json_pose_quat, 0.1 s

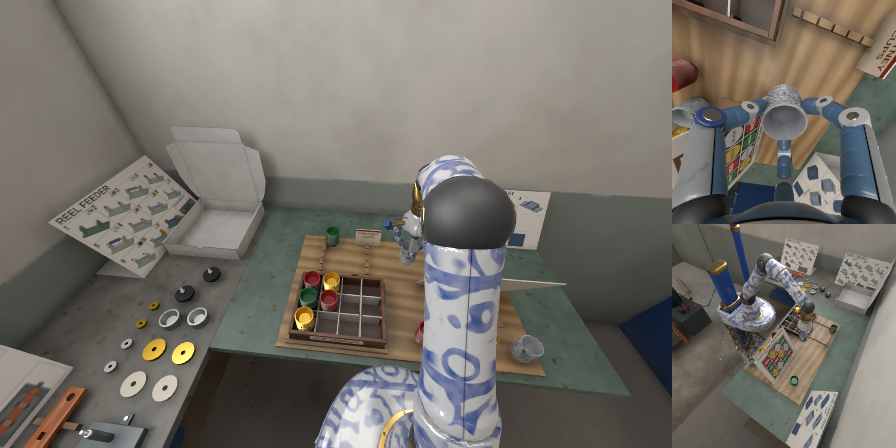R 534 -32 1000, 1 0 -100, 97 -24 1, 45, tips 0 -30 146, 27 15 146, -26 15 146. Base. Camera 23 158 1566, 73 6 -68, 8 -100 0
{"arm": {"position": [0.534, -0.032, 1.000], "rotation": [0.001, 0.789, 0.615, 0.003], "gripper": 0.045, "thumb": [0.000, -0.030, 0.146], "index": [0.027, 0.015, 0.146], "middle": [-0.026, 0.015, 0.146]}, "base": [0.000, 0.000, 0.000]}

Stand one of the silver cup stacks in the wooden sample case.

{"arm": {"position": [0.489, 0.022, 0.999], "rotation": [-0.003, 0.789, 0.615, -0.001], "gripper": 0.030, "thumb": [0.000, -0.014, 0.140], "index": [0.006, 0.003, 0.136], "middle": [-0.007, 0.004, 0.137]}}
